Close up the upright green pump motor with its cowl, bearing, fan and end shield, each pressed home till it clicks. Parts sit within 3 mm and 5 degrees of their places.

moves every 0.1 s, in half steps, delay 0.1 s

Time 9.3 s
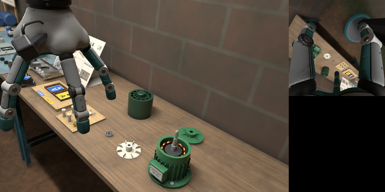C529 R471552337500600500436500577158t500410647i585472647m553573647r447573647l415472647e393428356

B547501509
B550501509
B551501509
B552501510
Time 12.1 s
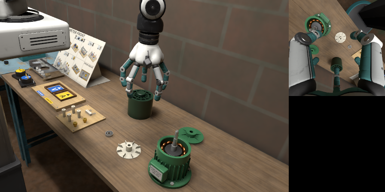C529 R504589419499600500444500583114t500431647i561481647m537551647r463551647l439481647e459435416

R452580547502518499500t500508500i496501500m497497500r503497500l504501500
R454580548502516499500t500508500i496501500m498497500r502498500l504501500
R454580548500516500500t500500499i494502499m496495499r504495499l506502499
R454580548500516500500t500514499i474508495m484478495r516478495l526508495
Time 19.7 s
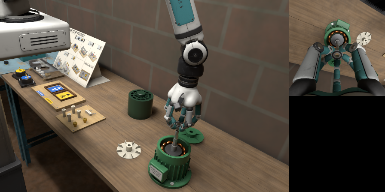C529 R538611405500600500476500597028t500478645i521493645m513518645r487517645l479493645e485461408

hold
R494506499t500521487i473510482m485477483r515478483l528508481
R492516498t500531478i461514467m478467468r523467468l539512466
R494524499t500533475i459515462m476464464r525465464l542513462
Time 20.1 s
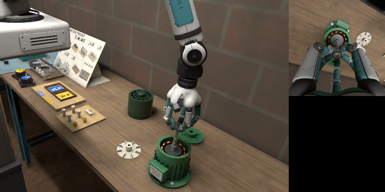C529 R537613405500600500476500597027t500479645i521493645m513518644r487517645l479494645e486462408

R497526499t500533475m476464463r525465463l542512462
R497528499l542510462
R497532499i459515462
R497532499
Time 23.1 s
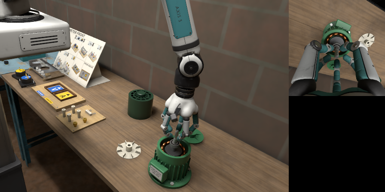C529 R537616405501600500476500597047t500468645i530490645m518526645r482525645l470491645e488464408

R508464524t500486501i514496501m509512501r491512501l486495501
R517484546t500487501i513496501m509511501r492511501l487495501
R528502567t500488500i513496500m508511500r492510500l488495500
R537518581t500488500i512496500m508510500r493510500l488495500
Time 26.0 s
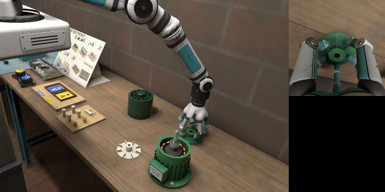C529 R567659460500600500476500597060t500462647i536488647m522531646r477531647l464488647e496525438

Rt500505499i494502499m497495499r504495498l506502498
Rt500517493i478507490m487481490r515480489l522507489
Rt500502500i499501500m500499500r502498500l502501500
Rt500502499i496501499m498497499r502497499l503501499
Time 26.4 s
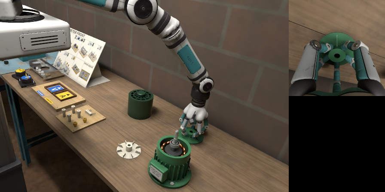C529 R567659460500600500476500597043t500471645i528491645m518524645r483524645l473491645e496525438

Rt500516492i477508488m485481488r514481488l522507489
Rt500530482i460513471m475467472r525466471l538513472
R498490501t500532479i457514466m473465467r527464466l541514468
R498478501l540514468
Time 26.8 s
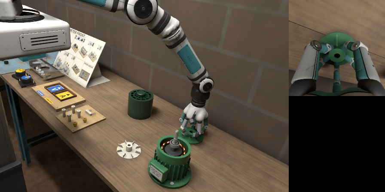C529 R567658460500600500476500597040t500473645i527492645m517523645r483522645l474491644e496525438

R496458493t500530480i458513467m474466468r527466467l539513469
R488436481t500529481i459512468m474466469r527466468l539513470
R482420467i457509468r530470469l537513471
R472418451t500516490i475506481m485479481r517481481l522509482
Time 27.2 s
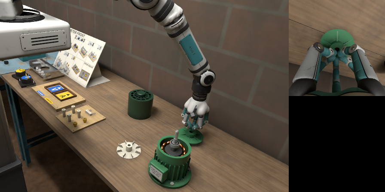C529 R565646456501600500476500597003t500489636i506498633m504508634r494506634l494496634e498508437

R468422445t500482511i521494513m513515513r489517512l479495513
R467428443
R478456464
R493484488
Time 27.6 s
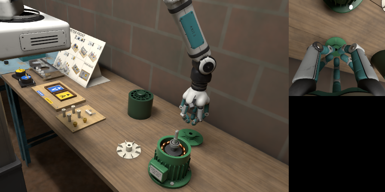C529 R559632445501600501476500597035t500473646i523493645m515520646r485520645l476492646e497489432

Rm502503501
R498498501500500500500i502499501m501502500r499502501
R500502504t500496500i504498501m503504500r497504501l496499500
R504510510t500493500i507497500m504506500r496507500l493498500
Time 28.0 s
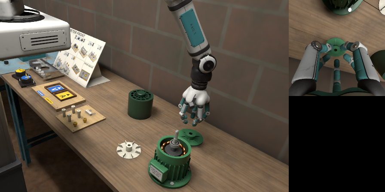C529 R560632446501600500476500597042t500471647i528491647m517523647r483523647l472491647e497490432

R509526522t500490500i510497500m506508500r494509500l490497500
R517538534t500489500i511497500m507509500r493509500l489496500
R519544538t500489500i512496500m507510500r493510500l488496500
R518542533500500500500t500489500i512496500m507510500r493510500l488496500
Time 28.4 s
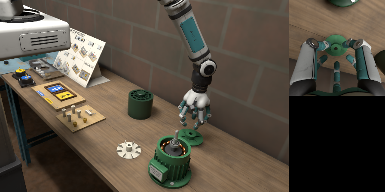C529 R563640452500600500476500597067t500458647i539487647m524533647r476533647l461487647e498500435

R510532524t500489500i512496500m507510500r493510500l488496500
R505522511t500489500i511496500m507510500r493510500l489496500
R500512504t500491500i509497500m506508500l491497500
R498506501
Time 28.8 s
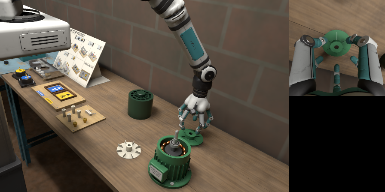C529 R565646456500600500476500597094t500445647i552483647m532544647r468544647l448483647e498508437

Rr498502500
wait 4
R499498498
R498498497
hold
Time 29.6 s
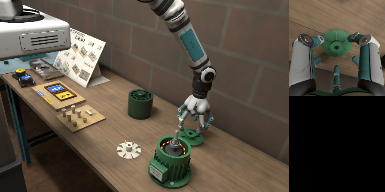C529 R565646456500600500476500597099t500442647i555482647m534546647r466546647l445482647e498509437

hold
R500518500t500501500i499500500m499500500r501500500l501500500
R501540502t500504500i496501500m497497500r503497500l504501500
R500548500t500508500i493502500m495494500r505494500l507502500
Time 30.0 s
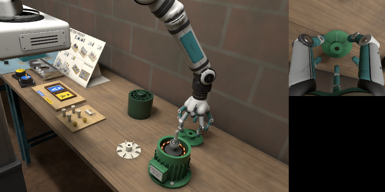C529 R565651456500600500476500597097t500443647i554482647m533546647r467546647l446482647e498514437

R500542500t500510500i490503500m494491500r506491500l510503500
R499530498t500511500i489504500m493490500r507490500l511504500
R497518499t500511500i489504500m493490500r507490500l511504500
Rt500512500i488504500m493490500r507490500l512504500
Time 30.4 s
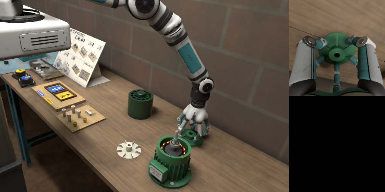C529 R566658456500600500476500597072t500456647i542486647m526536647r474536647l457486647e497522437

R497500499t500512500i488504500m493490500r507490500l512504500
Rt500512500i488504500m493490500r507490500l512504500
Rt500505498i492503497m495493497r505493497l507502497
Rt500518492i476508488m485479488r515479488l524508488
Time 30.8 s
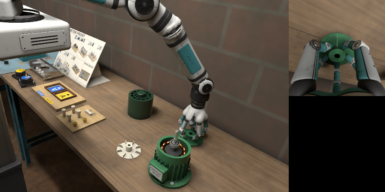C529 R566659456500600500476500597046t500470647i529490647m519525647r481526647l470490646e497522437

Rt500527484i464512476m477468475r523468475l536512476
R500494500t500533479i458514467m473464466r527463466l542514467
R500482500t500533478i457514465m473464465r527462464l542515466
R498464497t500533478
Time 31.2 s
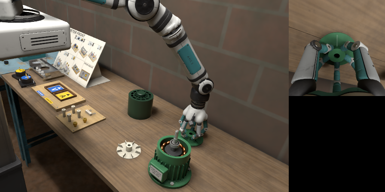C529 R566658456500600500476500597040t500472645i526493644m516522644r484523645l474490644e497521437

R490438485i458512466
R482416471
R475406457
R470408448
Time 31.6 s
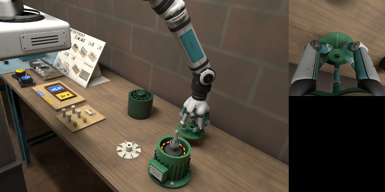C529 R563642450501600500476500597040t500472644i526493644m516522644r483523645l474490644e498501434

R466410441
R463412438m474464465r527462464l542517466
R462414436
R461418435
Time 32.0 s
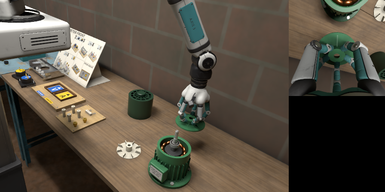C529 R555623437501600501476500597040t500472644i526493644m516522644r484523645l474491644e494478426

R461422430
R458428425
R455438420i457511466m474464466r526462464l541516466
R452452417
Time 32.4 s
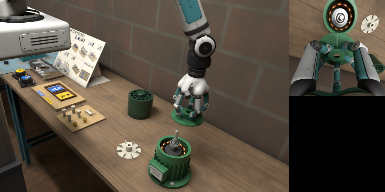C529 R546608420501600501476500597040t500472644i526492644m516522644r484523645l474491644e486462417

R455474420
R459492431
R472504456
R486510478
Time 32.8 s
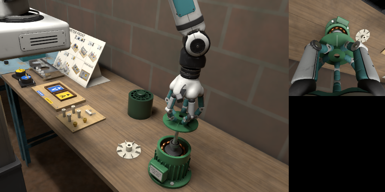C529 R538605405500600501476499597040t500472644i526492644m516522644r484523645l474491644e483457409

R492508491
R496500498498500501500
hold
hold
